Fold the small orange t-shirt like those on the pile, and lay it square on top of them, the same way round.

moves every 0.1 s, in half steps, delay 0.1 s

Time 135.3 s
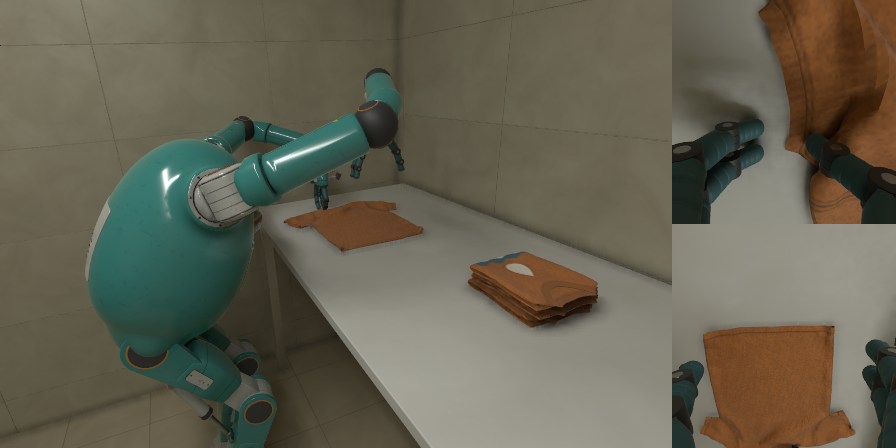C520 R530561525500600500408500460126t500424645i512574646m488574647e522522453 L484617622500600500532500405034t500527645i512476647m488476647e412539631

L498502511
L499504513t500498500
L500504515
L497502514
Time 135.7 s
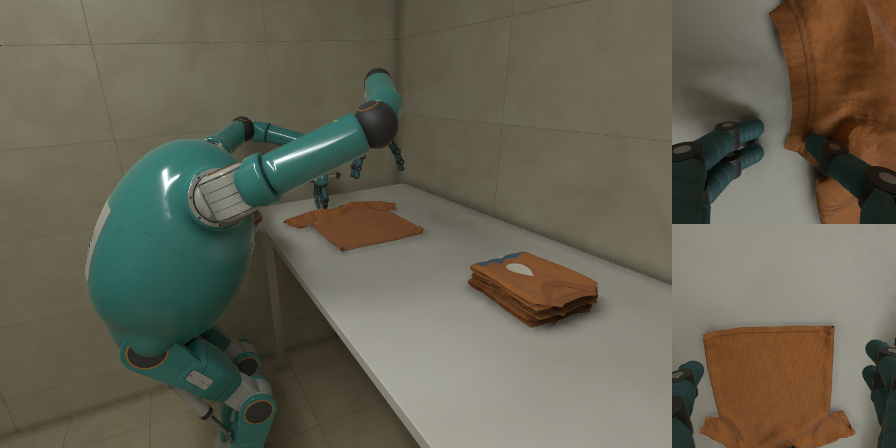C520 R530561525500600500408500460126t500424645i512574646m488574647e522522453 L484617625501600500532499405033t500526646i512476647m488476647e412539631

L499502513
L499502513
L498502511t500499499
L498502511
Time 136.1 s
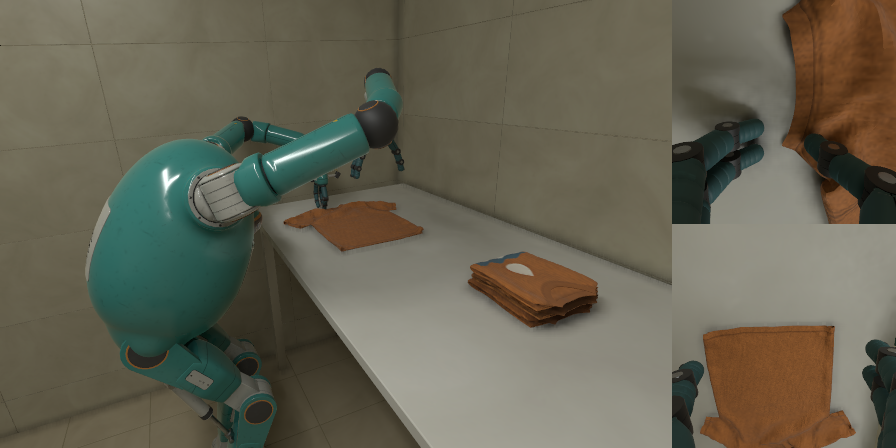C520 R530561525500600500408500460126t500424645i512574646m488574647e522522453 L484617628500600500532500405032t500525646i512476647m488476647e411539631

L500502511
L499502509
L500502506
L500502506t500501500
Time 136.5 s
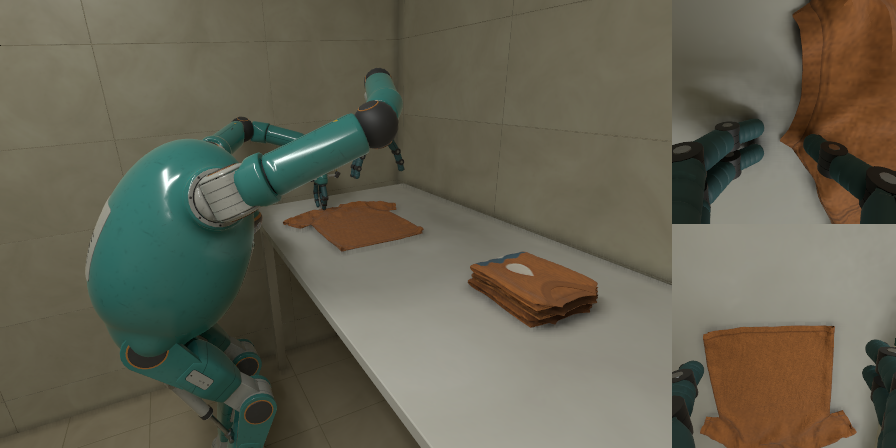C520 R530561525500600500408500460126t500424645i512574646m488574647e522522453 L484617630500600500532500405032t500525645i512476647m488476647e411539631

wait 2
Lt500500501
hold
L500496500
L500490500
